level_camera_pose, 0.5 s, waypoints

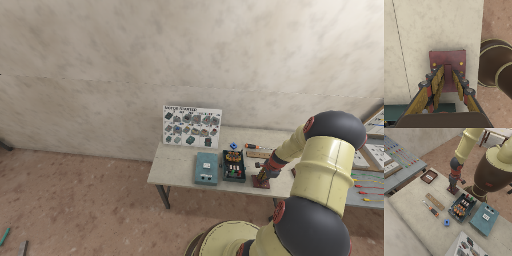R 438 930 396, -1 100 0, -10 0 -100, 27. Base. Camera 972, 0 75 67, 100 0 0
R610733349499600500490500400027 B500500500

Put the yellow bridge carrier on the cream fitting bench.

R609719349499600499494499400069
